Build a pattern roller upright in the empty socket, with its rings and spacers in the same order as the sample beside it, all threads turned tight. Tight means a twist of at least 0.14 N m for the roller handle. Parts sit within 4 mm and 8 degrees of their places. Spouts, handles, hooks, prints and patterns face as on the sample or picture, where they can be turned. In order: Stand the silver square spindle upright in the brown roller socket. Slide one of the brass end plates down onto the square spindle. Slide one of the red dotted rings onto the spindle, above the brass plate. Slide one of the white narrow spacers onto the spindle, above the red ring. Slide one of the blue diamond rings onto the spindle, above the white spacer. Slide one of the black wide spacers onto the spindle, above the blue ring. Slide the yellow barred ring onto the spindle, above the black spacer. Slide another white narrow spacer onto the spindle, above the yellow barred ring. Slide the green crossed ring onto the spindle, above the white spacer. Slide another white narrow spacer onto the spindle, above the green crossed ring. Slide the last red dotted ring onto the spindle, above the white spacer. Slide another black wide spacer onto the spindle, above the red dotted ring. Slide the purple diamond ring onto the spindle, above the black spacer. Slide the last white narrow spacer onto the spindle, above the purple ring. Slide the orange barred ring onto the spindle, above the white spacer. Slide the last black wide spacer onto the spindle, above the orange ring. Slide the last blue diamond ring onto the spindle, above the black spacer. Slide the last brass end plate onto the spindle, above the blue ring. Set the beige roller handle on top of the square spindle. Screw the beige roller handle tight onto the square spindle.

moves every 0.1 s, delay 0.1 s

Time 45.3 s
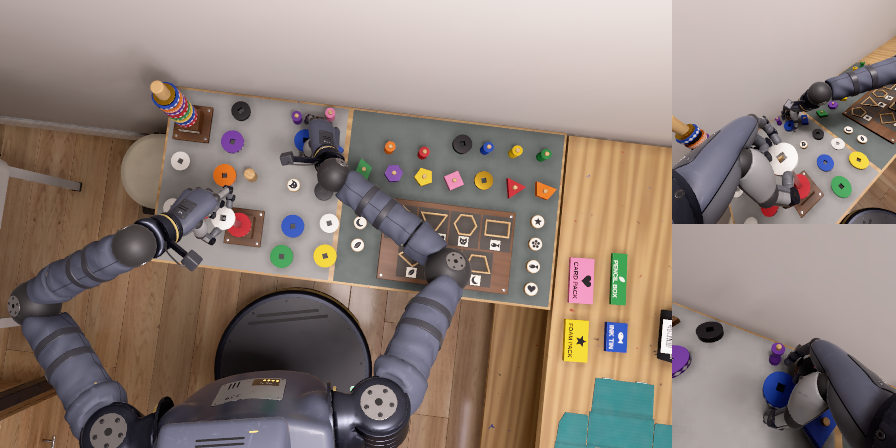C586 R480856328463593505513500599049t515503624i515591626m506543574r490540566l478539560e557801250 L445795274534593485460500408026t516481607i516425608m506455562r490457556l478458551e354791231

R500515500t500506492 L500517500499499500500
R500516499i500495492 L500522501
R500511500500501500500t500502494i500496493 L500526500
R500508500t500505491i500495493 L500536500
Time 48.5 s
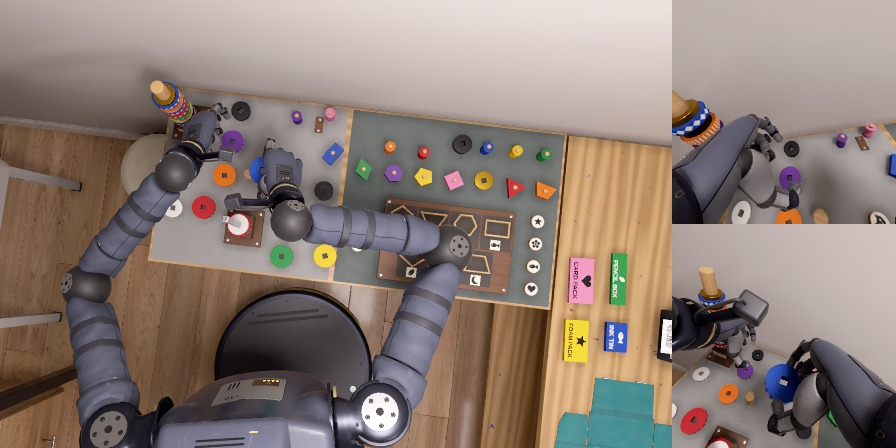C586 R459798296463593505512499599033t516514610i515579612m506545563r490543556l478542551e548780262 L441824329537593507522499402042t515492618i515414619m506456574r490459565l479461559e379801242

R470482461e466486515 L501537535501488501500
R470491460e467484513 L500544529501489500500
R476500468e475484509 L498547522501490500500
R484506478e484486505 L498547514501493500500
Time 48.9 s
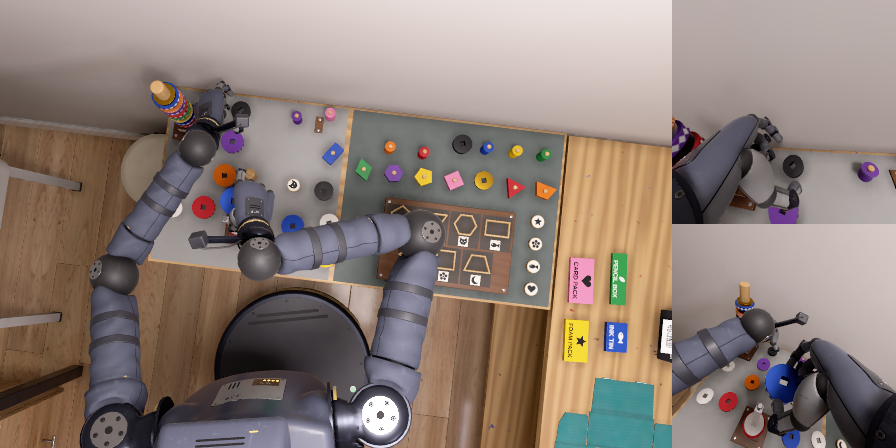C586 R446791278463593505511499599033t516514610i515579612m506545563r490543556l478542551e535774268 L441841344535593514539499408042t515492618i515414619m506456574r490460566l479461559e392803245

R493506488e492492502 L499540507501496501500
L500529503
L500516501
hold
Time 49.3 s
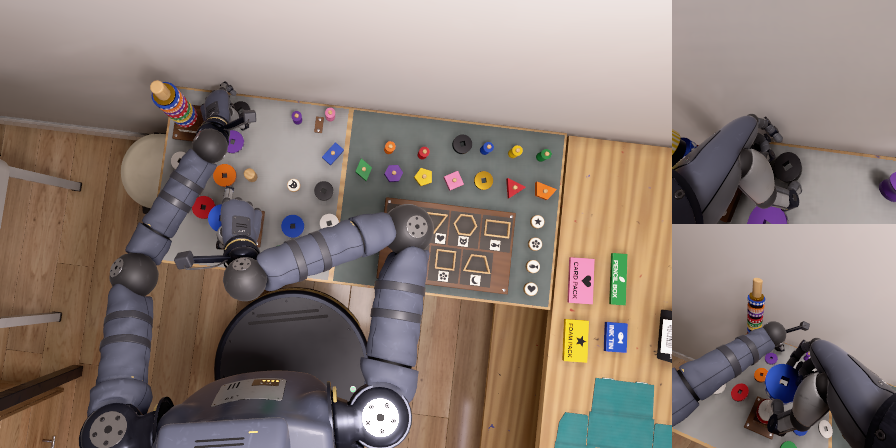C586 R444793274463593505511500599033t516514610i515579612m506545563r490543556l478542551e533772268 L441856347533593516544500410042t515492618i515414619m506456574r490460566l479461559e398805245

hold
hold
R500502500500496501500 L500510499t500496493i500505493
R500505501501492501500 L500518499
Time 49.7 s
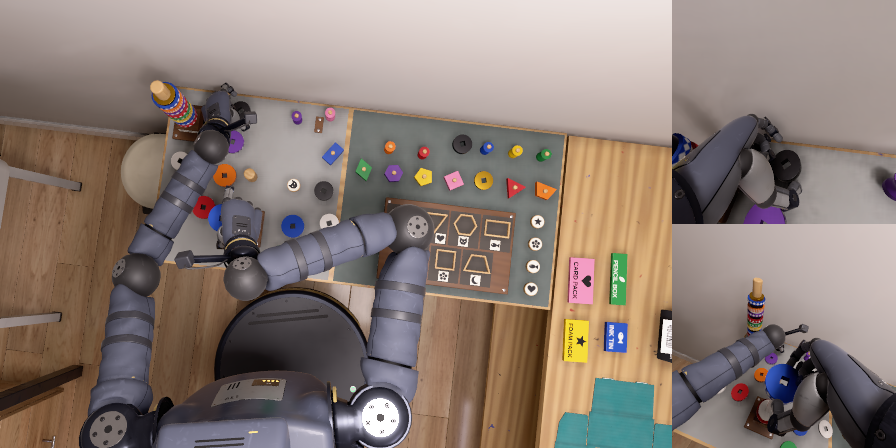C586 R443793274463593504510500599033t516514610i515579612m506545563r490543556l478542551e534772268 L441857347533593517544500410042t515492618i515414619m506456574r490460566l479461559e398806245

R501510501 L500517500t500496492i501505492
R501515500500498500500 L501510500t501495494i501504494
R500521499 L500505500t501495495i501504496
R499526499 L499502500i501504498
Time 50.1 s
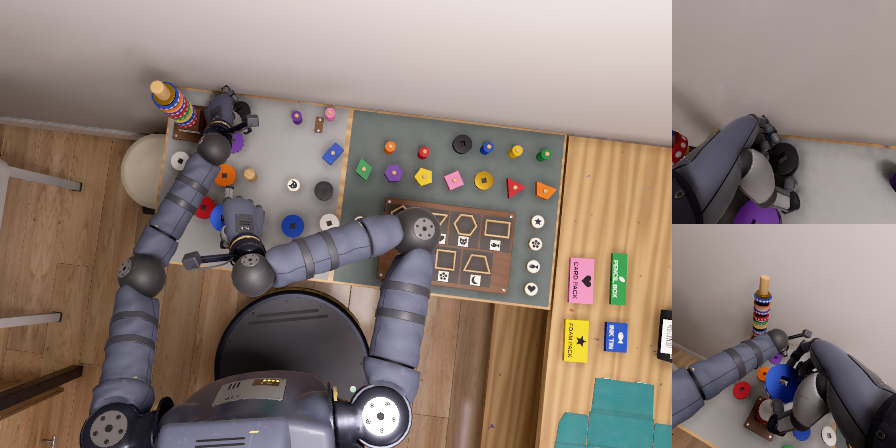C586 R444800274462592502504499600033t516514610i515579612m506545563r490543556l478542551e537777267 L441863347533593516544500410030t516484608i516422608m506456574r490460566l479461559e401807244

R499535500e505518495 Lt500496499i500504500
R500543501e506522493 Lt500499500i500501500
R501548500e507525491 Lt500496500i500503499r500500499
R501548500e506524490 L500501500500500499500t500493499i501507498m500500497r500500497l501499498
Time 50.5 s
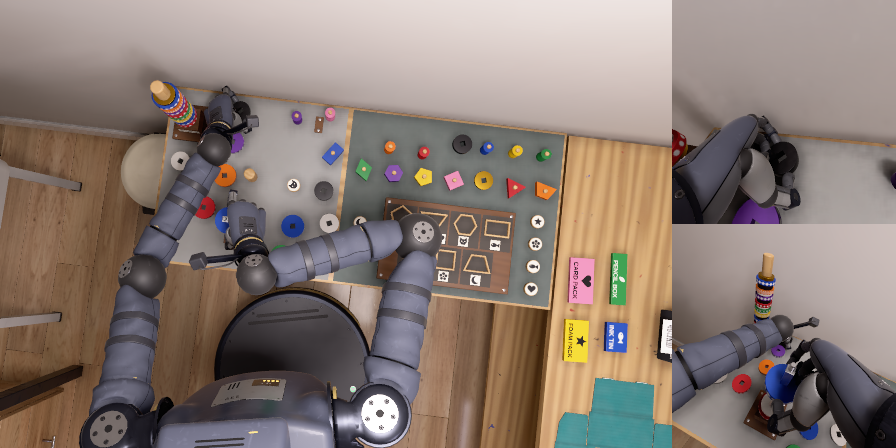C586 R443815274462592502503499600033t516514610i515579612m506545563r490543556l478542551e540786264 L441863347533593516544500410028t516483607i516424608m506456574r490460566l479461559e400807244

R500545500e505522491 Lt500491498i501509497
R500540500e503520491 Lt501491498m500500497r500500497l501500497
R500530500e502515493 Lt501490497i501509497m500500497r500500497l500500498
R500519500e501509495 Lm500500497r500500497l500500498
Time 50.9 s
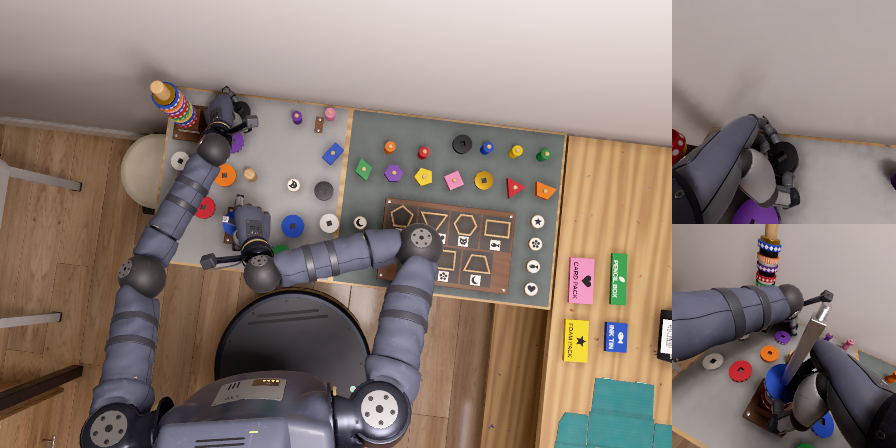C586 R443834274462592502503499600033t516514610i515579612m506545563r490543556l478542551e541795260 L441864347534593516544500410026t516482607i516425607m506456570r490460562l479461557e400807244

R500509500e501504498 Lm500500497r500500497l500500498
Lt500491498m500500497r500500497l500499498
hold
Lm500500497r500499498l500499498
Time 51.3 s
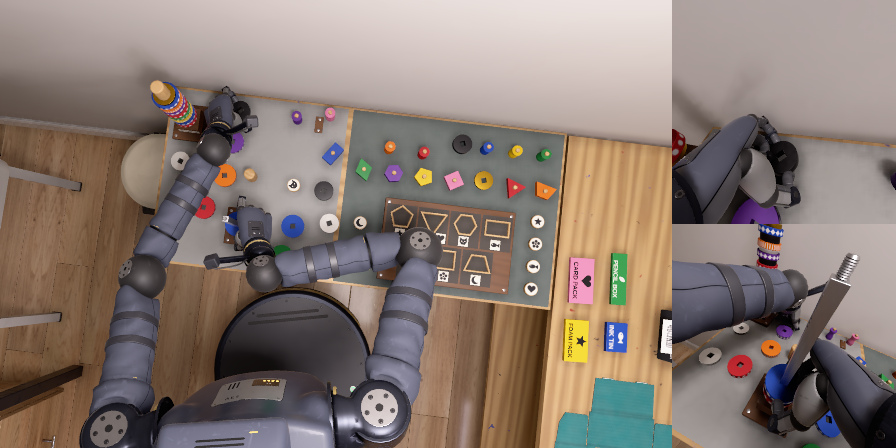C586 R443838274462592502504499600033t516514610i515579612m506545563r490543556l478542551e541796260 L441864347534593517544500410026t516481607i516425607m506456566r490460558l479460554e400807244

Rt500507499i501493498 L500498499
R501499499t500502500i500498500 L501489496
R502497499t500499501i500501501 L502479491m500499498r499499499l500499498
R510498498500496501500t499498504i500502504 L503469481500503500500
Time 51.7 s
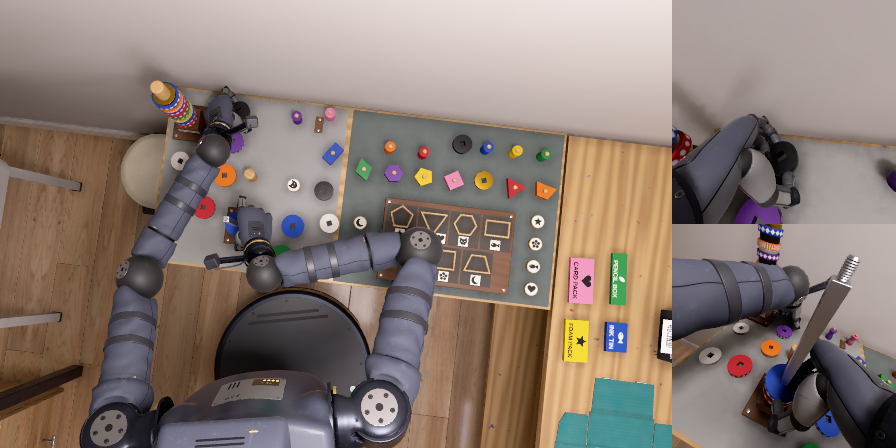C586 R444837274462592502504499600034t516514610i515581612m506545563r490543556l478542551e542795260 L441859345534593517544500410026t516481607i516425607m506456564r490459557l478459552e397808243

R521502496500492502500t499497506i500502505 L504463471500506500500e467502492
R535507491499488502500t499497507i500502507 L505459467500511500500r500499499e464498492
R544510487499485503500t501494509i500504509m500499505r500498504l500498504 L505459465500515500500e465496492
R548513484499484503500t499493508i500504507m500498507r500499504l500499503 L503460465499517500500
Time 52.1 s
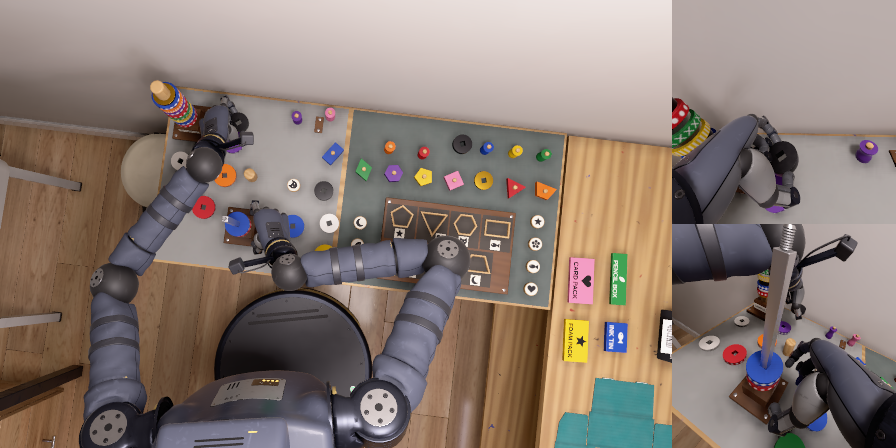C586 R460841270459591493483500599043t516507621i515586623m506544566r490542558l478541553e562792252 L443840329536593511527501404027t516481607i516425607m506455563r490458556l478458551e382808239

R548515482498483503500t500495505i500505504m500498507r500498507l501498505 L501460465499519500500
R547516482498483503500t501498502m500500506l501499502e551476458 L500459465499519500500
R546517482499483504500t502499501m500501504r500500503l500500502e542473459 L500459465500519499500
R544519482499484504500t502498500i500501500m500501503r500500502l500500502 L500459465500519499500
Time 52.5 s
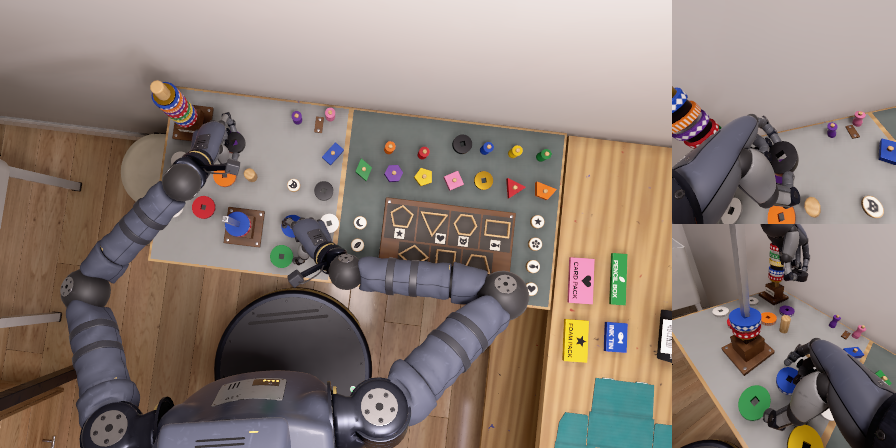C586 R479847263458589482462500592048t516504624i515590625m506543573r490541563l478540556e585782234 L444825315538593502503501400027t516481607i516425607m506455563r490458556l478458551e370803236

R541520483498485503500t499499500r500500502 L499459465499518500500
R530518489499488502500 L499459465499517500500
R517516495500492502500r500500502l500500502 L499460465499517500500
R507511497t499500500 L499461464499514499500
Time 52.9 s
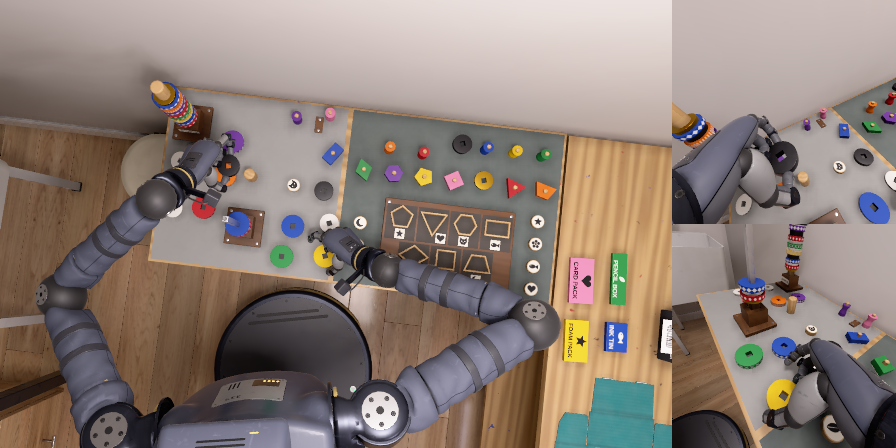C586 R492855257459587474446500584049t516503624i515591625m506543574r490541565l478539558e591775226 L444807299536593492477500403027t516481607i516425607m506455563r490458556l478458551e361796234

L500463462499510499500
Rl501500501 L501468458500506500500e488486498
L502476456e488489496
L502489464e491496495
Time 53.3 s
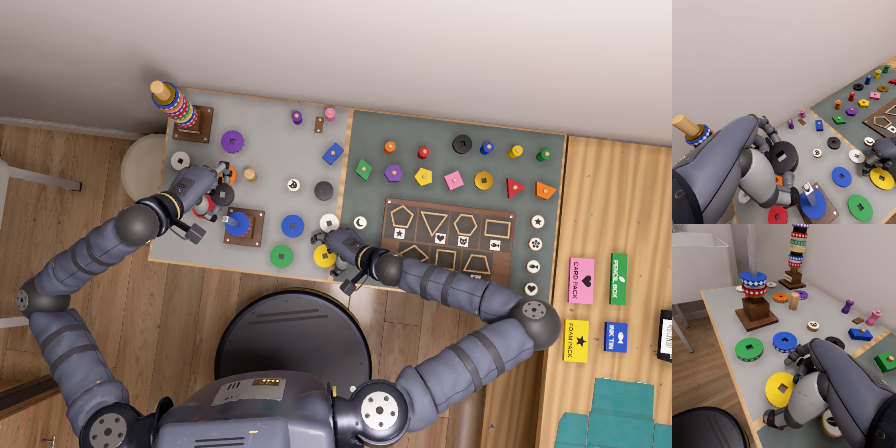C586 R493856257459587473445500584049t515503624i515591625m506543574r490541566l479539559e591775226 L444794281536593489468501405027t516481607i516425607m506455563r490458556l478458551e356791233

L502501474e494501494
L501504487
hold
hold
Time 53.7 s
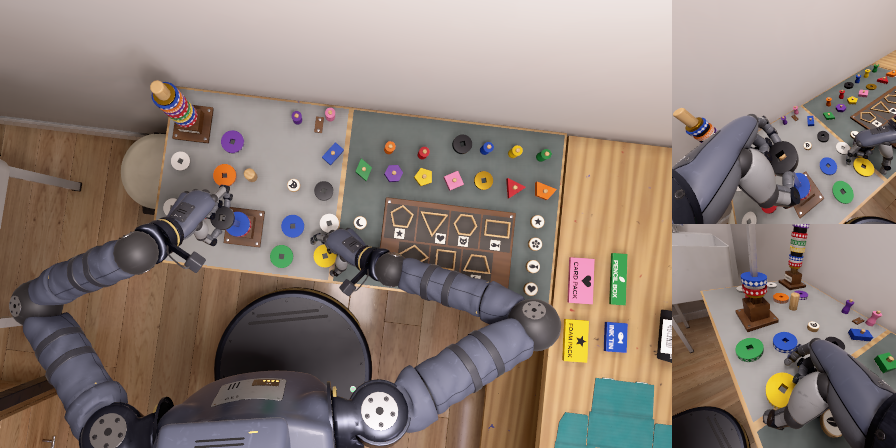C586 R493856257459587473445500584049t515503624i515591625m506543574r490541566l479539560e591775226 L444794274536593488468500405027t516481607i516425607m506455563r490458556l478458551e354792231

L501499500
R500501500t500501499i500497496 L501500500
R500508500500499500500t500505493i500495493 L500507500499500500500
R500514500t500505492i500495492 L500515500
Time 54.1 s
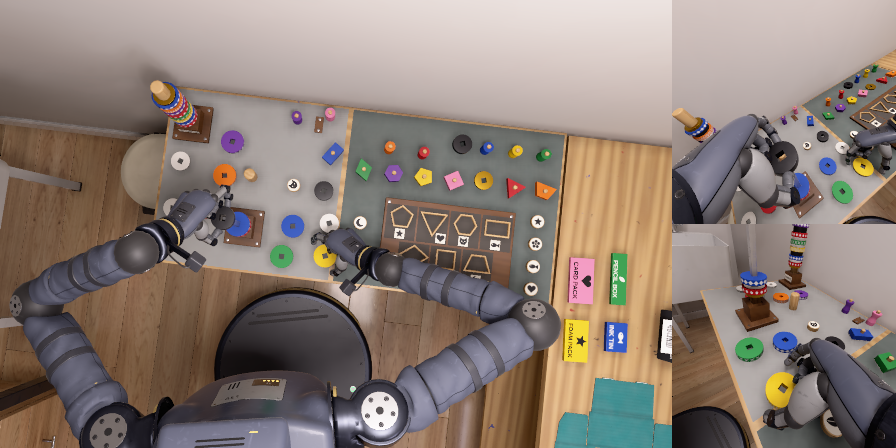C586 R493859257459587473445500583043t515507621i515586620m506543574r490541566l479539560e591776226 L445796274536593488468500405027t516481607i516425607m506455563r490458556l478458551e354792231

R500514500t500504493i500496492 L500519500499501500500
R500511500t500505491i500496492 L500522500
R500507500t500506491i500496492 L500531500
R500504500t500506492i501495494 L500540499
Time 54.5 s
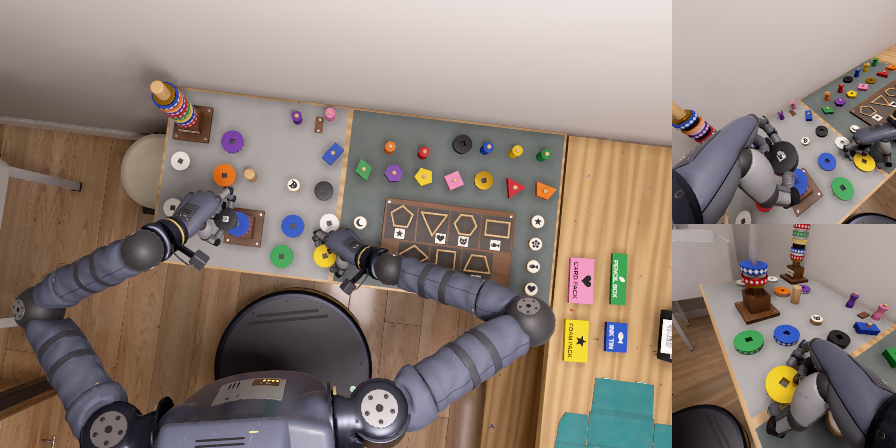C586 R493862257459587473445500583035t516512611i515581611m506543574r490541566l479539560e590779227 L445806274536592486467499406027t516481607i516425607m506455563r490458556l478458551e353798226

R500502500t499501499i500499500 L500545500
Rt499503502i500496501m500500499r500500499l500500499 L500547500
Rt500506502i501492501m500500497r500500497l500500497 L500545499
Rt500510500i501489499 L500540499
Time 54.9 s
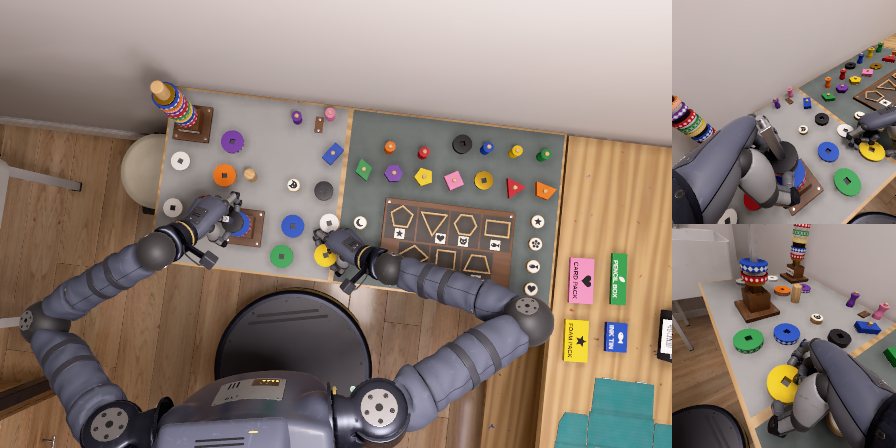C586 R493863257459587473445500583033t515513610i515580610m506544573r490541565l479540558e590779227 L445826274536592486467499406027t516481607i516425607m506455563r490458556l478458551e353806218

Rm500500497r500500497l501500497 L500530500
Ri501491497m500500497r500500497 L500519500
Rt501510498m500500497l501501498 L500509500
Rm500500497r500500497l500500498
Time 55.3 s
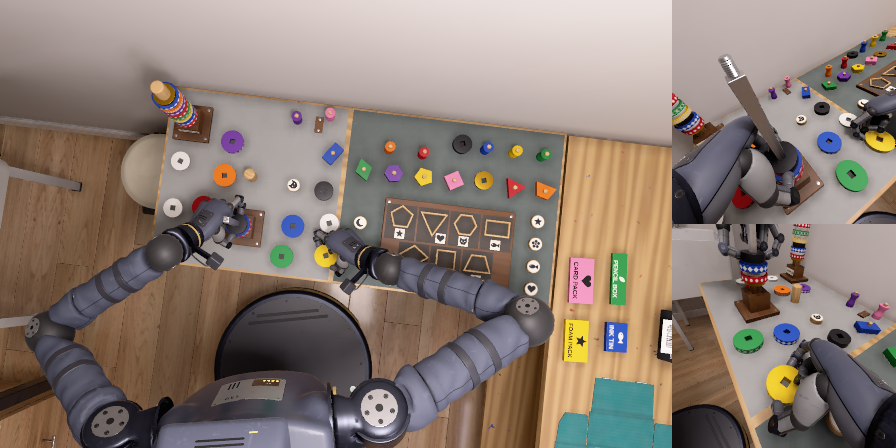C586 R493863257459587473445500583033t516514610i515579610m506544568r490541561l479540555e590779227 L445836274536592487467499406027t516481607i516425607m506455562r490458556l478458551e353810214

Rt501510499i501491498m500500497l500500498
Rm500500497r500500497l500500498
R499498500 Lt500493498i501507499r500499500
R498490502500502500500m500500497r499501498l500501498 L499499500t500498500i500502500
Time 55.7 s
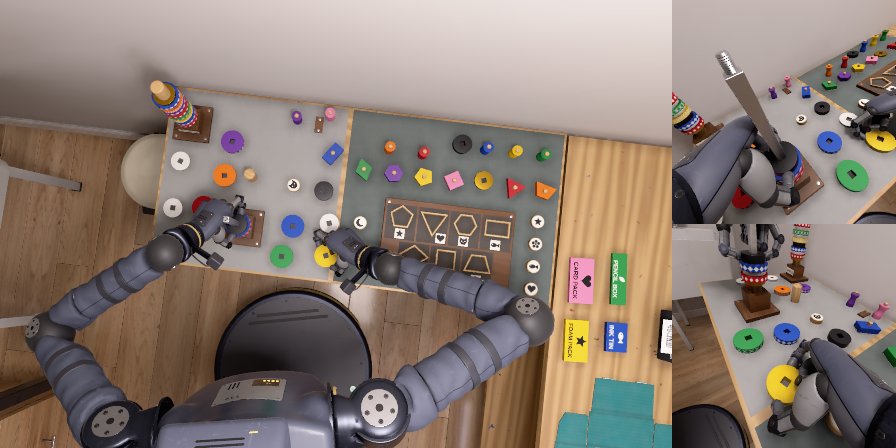C586 R493863257459587473444500583033t516514610i515579610m506544565r491540558l479540553e590779227 L445836274536592487467499405027t516481607i516425607m506455562r490458556l478458551e353810214

R495479506500503500500 L498498501500499500500t500501500i500499500r500501500
R488467513500504500500 L491498504500496500500t499502501i500498500r500501500
R482459518500505500500m500501499r500501499l500501499e497487511 L482500509501492499500t499503502i499497502
R478457520500506500500e493488516 L471504517501487498500t499504504i499496504
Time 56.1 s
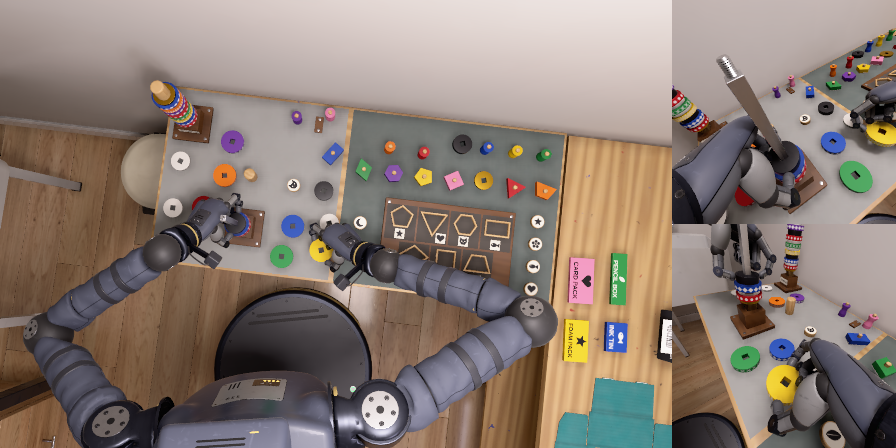C586 R488849262457587475450500587033t516514611i515579610m506544563r490541557l479541551e590775229 L441835276537592490473500404030t516483608i516422608m506455562r490458556l478458551e351809213

R476456520500506500500 L465509524500483497500t499509510i499494510m500501505r500500503l500501503
R475455518500506500500m500501500r500501499 L465513529500482497500t500507508m500501506r500501503e492499488
R475455516500506500500 L467517532500482497500i500496506m500500506r500501507l501502506e497501491
R475455513500507500500 L469519534501481497500t499501501m500500506l500501503e502506494
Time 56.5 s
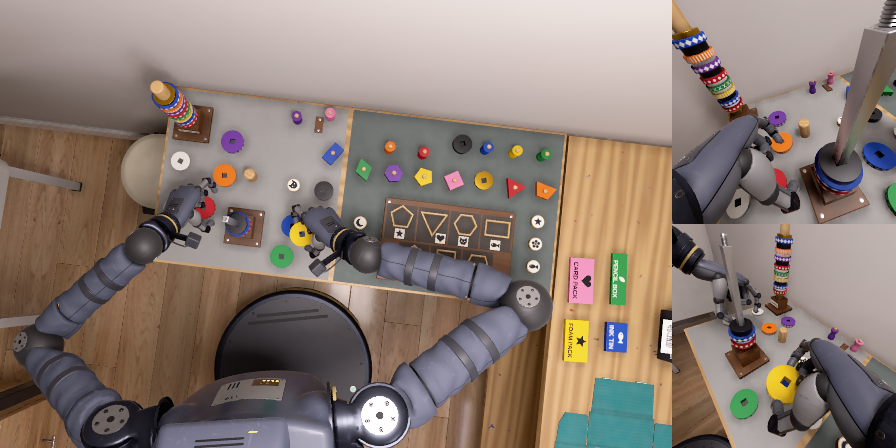C586 R477830270455587479458500591033t516514611i515579610m506545563r490542556l478542551e585770237 L426840288543590500500500400041t515492617i515415618m506456568r490459560l478460554e348809207

R474454510500507500500 L470520535501481498500t500501501m500500505
R473454506500506500500 L471521537501481498500t500501501m500501504r500500502l500500502
R473454503500506500500 L472521537501481497500r500500502
R472455501500507500500e472479526 L474521535501482497500m500500501
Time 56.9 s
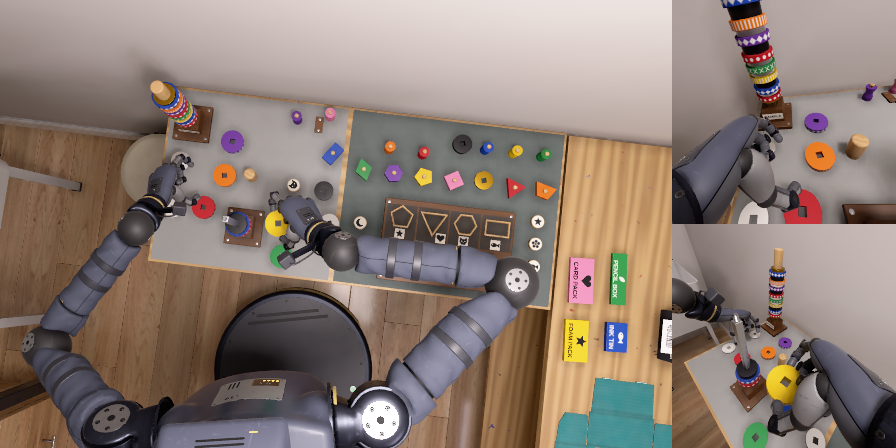C586 R465809273454587484468500595033t516514611i515579610m506545563r490543556l478542551e576764248 L413850305545588513528500404042t515493618i515414619m506457574r490459565l478461557e352814208

R469456499500507500500e468475527 L477519531501483498500r500500502l501500502
R464463499500507500500e462476528 L483516521501486499500
R462473500500506500500 L490512511500490499500
R467487502500504500500 L496506505500494499500
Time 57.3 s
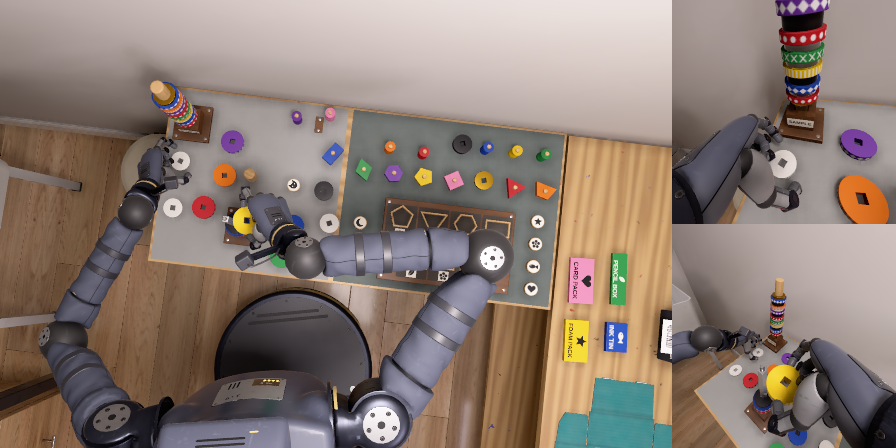C586 R448793273452587489478501598033t516514611i515579610m506545563r490543556l478542551e560754259 L404857315543587523548500412043t515493618i515414619m506456574r490459566l479461559e357818210

R475499503
R488503502
R497502501
hold
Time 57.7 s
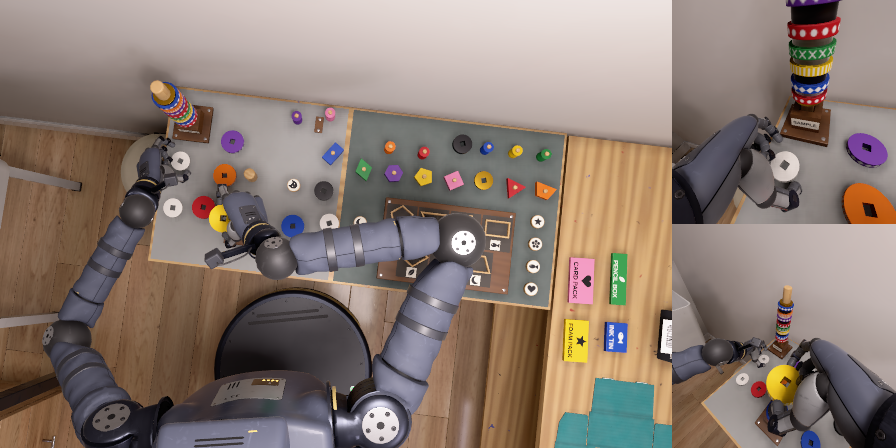C586 R443793274452587489479501598033t516514611i515579610m506545563r490543556l478542551e552754263 L404857315543587524549500413043t515493618i515414619m506456574r490459566l479461559e358819210

hold
R500502500 L500508500t500498497i500504494
R499505501499500501500 L500516500t500495493i500505493
R499511501 L500516500t500495492i500504492
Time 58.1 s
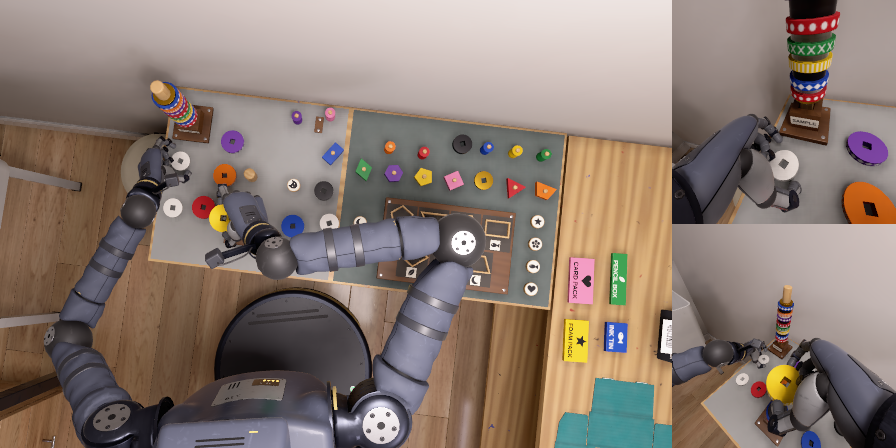C586 R443794274452587489479501598033t516514611i515579610m506545563r490543556l478542551e552755263 L404861315543587524549500413038t515490615i515418614m506456574r490459566l479461559e359820210

R500517501 L500510500t500496493i501504493
R500524500e500513501 L500505500t501496495i501504496
R500531499e500516501 L500503500t501496497i501505498
R500540499e499524500 L500502500t501495498i501504500
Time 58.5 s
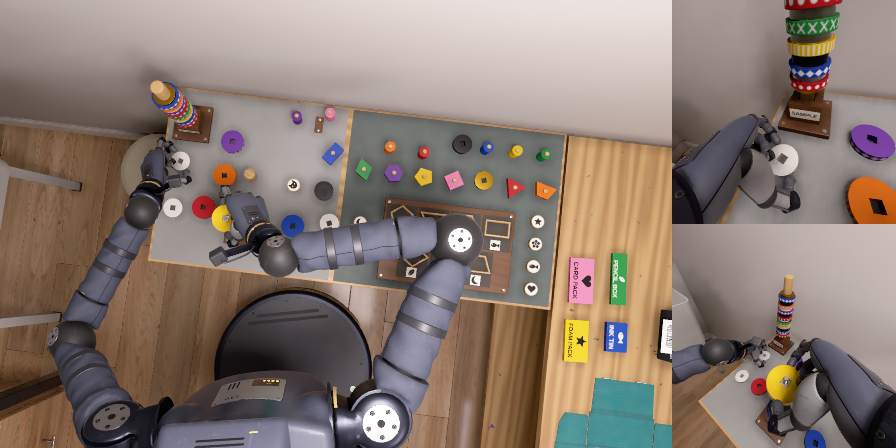C586 R443805274451587488479501598033t516514611i515579610m506545563r490543556l478542551e552761263 L404864315543587524549500413030t516484607i516423608m506456574r490459566l479461559e360820209

R500548500e499532499 Lt501496499i501505500
R501549501e498530498 Lt499498499i500502499r500500499
R501546500 Lt499495499i500505498m500500498r500500498l500500499
R500534500 Lt500492498i501508497m500500497r500500497l500500497
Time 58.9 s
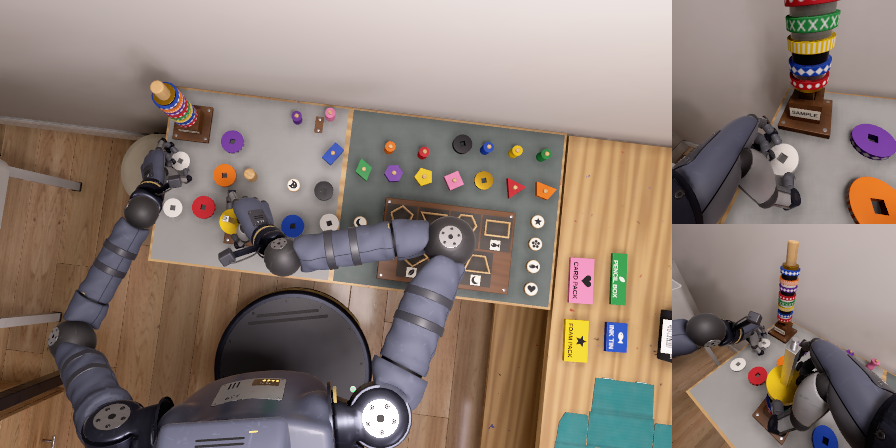C586 R443828274451587488479502598033t516514611i515579610m506545563r490543556l478542551e552774263 L404864315543587524549500413027t516482607i516425607m506456573r490459565l479461559e360820209

R500523499 Lt500492498m500500497r500500497
R500511500 Lt501491498i501510497m500500497r500500497l501500497
R500503500 Lm500500497r500500497
Lm500500497r500500497l501499498
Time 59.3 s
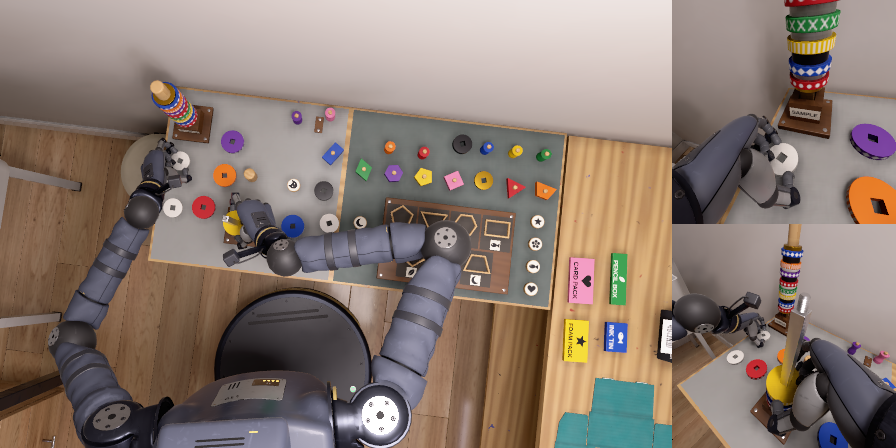C586 R443832274451587489479501598033t516514610i515579610m506545563r490543556l478542551e551778262 L404864315543587524549500413026t517481607i516425607m506456568r490460561l479460555e360820209

Lm500500497r500500497l500500498
Rt501507499i501493499 L500498500500501500500
R501500500t500503500i500498500 L502491499500504500500m500500497r500499497l500500498
R502498500t500499501i500501501 L503481497500508500500
R510499500t499498504i500502504 L507470492500512500500m500500497l500499498
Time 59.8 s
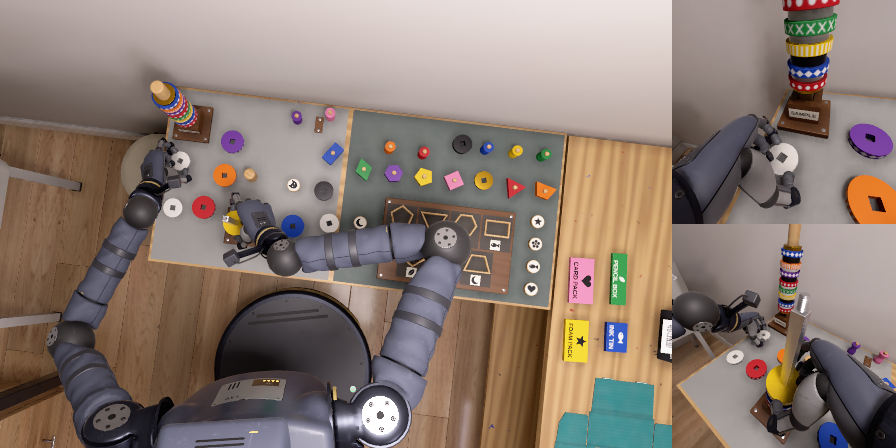C586 R443831274451587489479501598034t517513611i515580610m506545563r490543556l478542551e552778262 L405861315544587522545500411026t517481607i516425607m506456565r491459558l479460553e358818210

R519503500t499497506i500502506 L513462487500516500500m500499498r499499498e480478503
R527513494t499497507i500503507 L517458484500518500500e480475504
R532522487t500494509i500508511m500499505r500500503l500498504 L519457482500518500500
R530530480501501500500t502494508m500498507r500499504l500499503e525516479 L520457480500519500500r500499499l500499499
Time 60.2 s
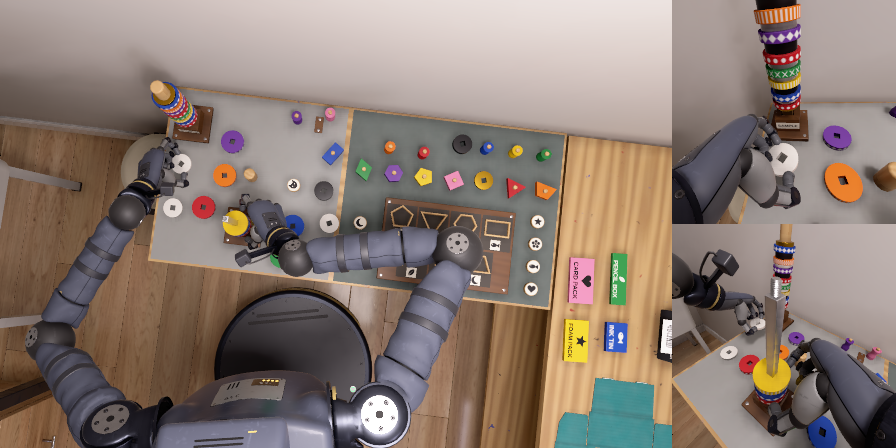C586 R452835273451587489479501598040t516509618i515584618m506545563r490543556l478542551e562780256 L411844309548587512523500403026t517481607i516425607m506455563r490458556l479459551e350809211

R525533475i500505505m500498507r500498507l501498506 L520457480500519500500
R520533472t500498501m500500506r500499504 L520458480499519500500
R518532473m500500505r500501503l500500503 L520458480499519499500
R514525478500501500500r500500502l500500502 L521458480500518499500
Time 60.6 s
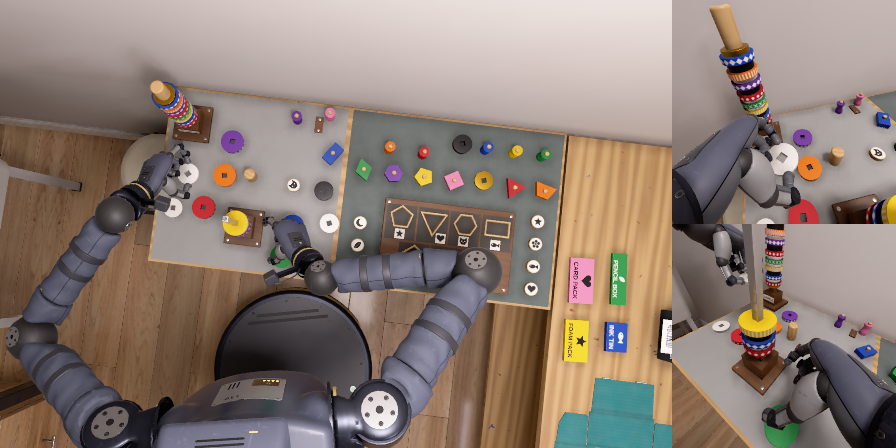C586 R464851261451587490480500598048t517504624i515591625m506543573r490541563l479539557e571790246 L421823298549587495491500400026t517481607i516425607m506455563r490457556l478458550e346801214

R509518485t499499500r500500502l500500502 L521459479500518500500
R504510492e501504497 L521460479499519500500
Rr500499501e499499501 L521462479499519500500
Rt499500500r500499501 L522464478500518500500
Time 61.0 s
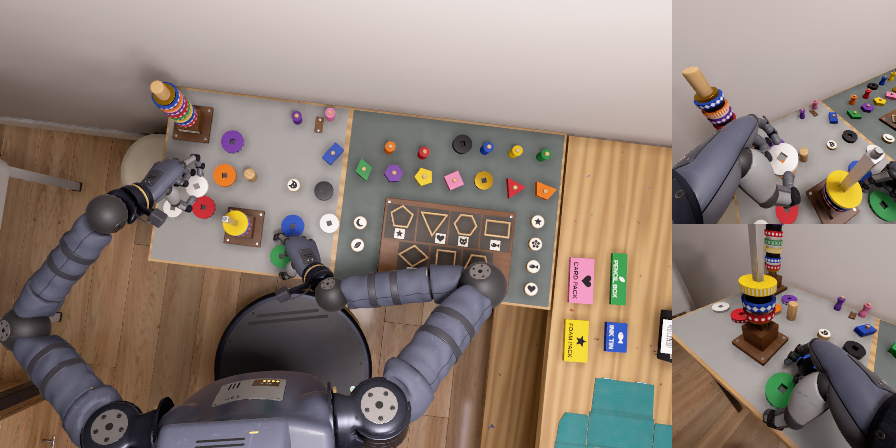C586 R466856256451587490481500598049t516503624i515591625m506543574r490541565l479539559e572793243 L430808290546587484467500406026t517481607i516425607m506455563r490457556l478458550e347795221

L522467477500518499500
L523473476499518499500
L523480477499517500500
L520492481500513500500
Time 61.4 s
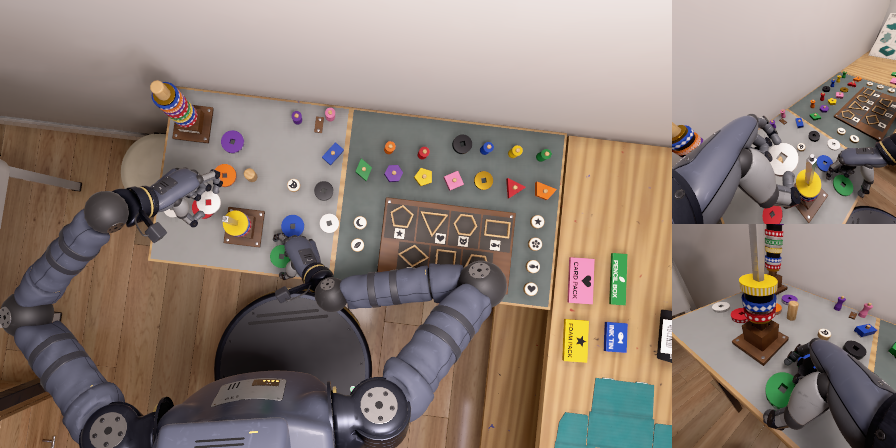C586 R466856257451587490481500598049t515503624i515591625m506543574r490540566l479539559e572793243 L440795279540587472442500418026t517481607i516425607m506455563r490457556l478458550e352791229

L515501485500509500500
L507503491500505500500
L502501497
hold
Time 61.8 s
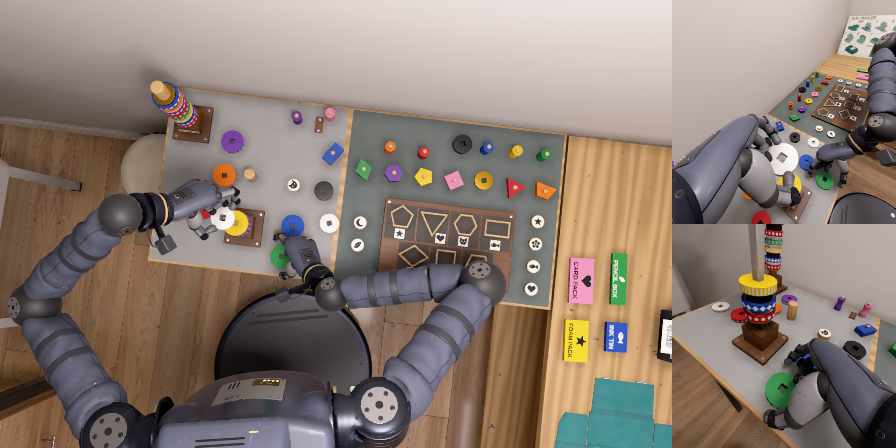C586 R466856257451587490481500598049t515503624i515591625m506543574r490540566l479539559e572793243 L445794273536587467433500426026t517481607i516425607m506455563r490457556l478458550e354792230

hold
R501508500t500501499i500497496 L500502501499501500500
R500515500t500505493i500494493 L500505502
R500515500t500505493i500495493 L500510501
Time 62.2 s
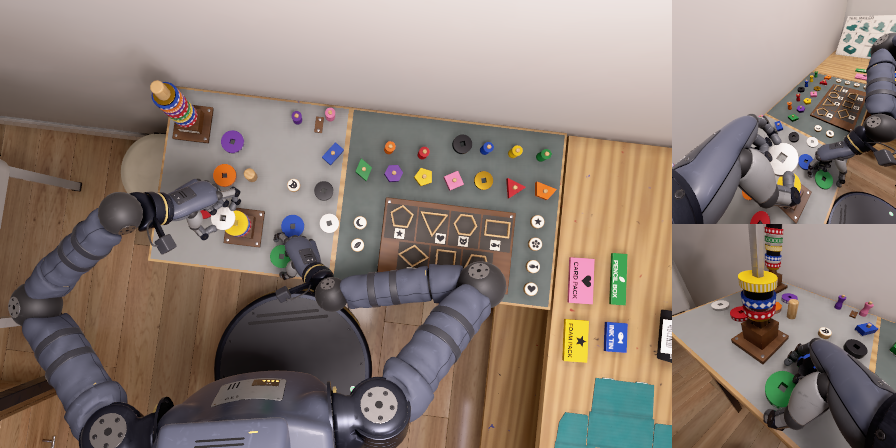C586 R466859257451587490481500598045t515505623i515587622m506543574r490540566l479539559e572794242 L445795274536587466432499426026t517481607i516425607m506455563r490457556l478458550e354792231

R500511500t500504493i500496492 L499516500
R500507500t500506491i500496492 L499522500
R500506501501501499500t499507491i500496492 L500528500
Rt499506492i501496494 L500538501
